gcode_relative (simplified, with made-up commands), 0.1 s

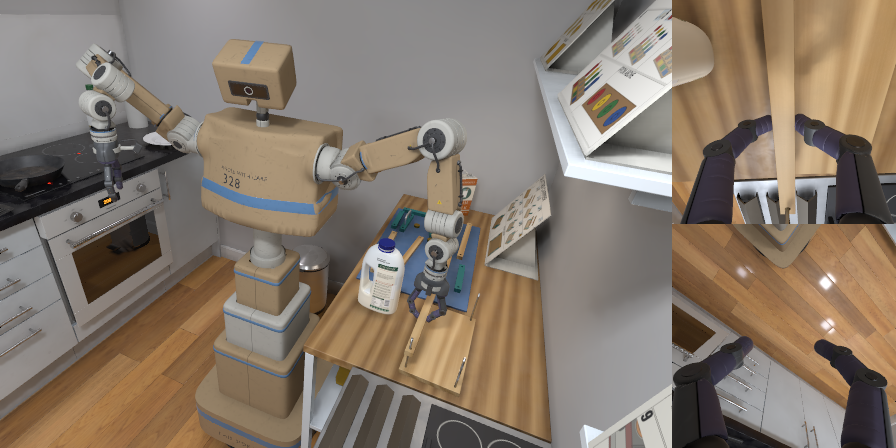R 294 -311 331, 1 0 -100, 80 61 0, 62, tips 0 -40 146, 0 39 147. L 132 579 83, 0 -1 -100, 7 100 -1, 15, tips 0 16 144, 0 -16 145. Base. Camera 1006 593 837, -82 -28 -50, -36 93 7

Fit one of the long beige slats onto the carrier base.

T2 G91 G1 X0.0 Y-0.7 Z-11.3 A0.0 B0.0 C0.0 S0.0
